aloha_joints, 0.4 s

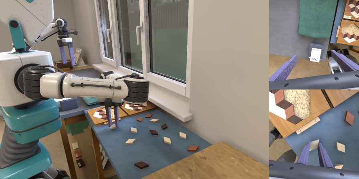R joints 79 45 -91 121 -101 86 44, 368 -160 33, 0 0 -100, 53 -85 0, 28. L joints 126 63 -96 100 -68 113 -140, 399 347 316, 0 0 -100, 0 -100 0, 128. Torso joints 335. Base. Camera -97 -848 505, 64 69 -33, 72 -69 -6
[2.204, 1.102, -1.675, 1.739, -1.195, 1.971, -2.443, 1.00, 1.375, 0.791, -1.589, 2.114, -1.769, 1.503, 0.771, 0.22, 0.335, 0.000, 0.000, 0.000]

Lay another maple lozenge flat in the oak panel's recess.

[2.208, 1.098, -1.673, 1.733, -1.192, 1.977, -2.443, 1.00, 1.455, 0.653, -1.589, 2.027, -1.691, 1.536, 0.538, 0.00, 0.332, 0.000, 0.000, 0.000]
